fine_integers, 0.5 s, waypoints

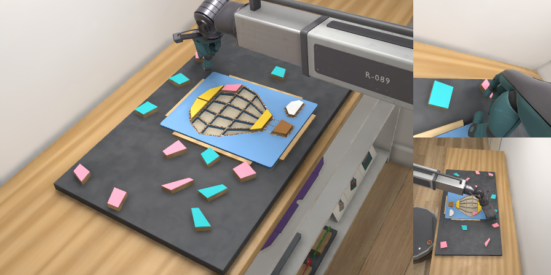R 716 -304 57, -2 2 -100, 61 -79 -2, 13, tips 17 25 104, 17 70 105, 7 36 87, -8 31 78, -18 32 70. Base. Camera 194 697 830, 35 -65 -68, -91 -40 -8
71550,-30362,5706,-29559,-10006,144,1326,1697,2492,10419,1747,7036,10506,663,3600,8668,-831,3135,7849,-1808,3247,7044,0,0,0

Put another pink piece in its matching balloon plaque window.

75141,-36260,4345,-31202,-3414,107,1311,1738,2534,10419,1714,6952,10494,649,3558,8590,-832,3152,7768,-1789,3287,7103,-1,-1,-1
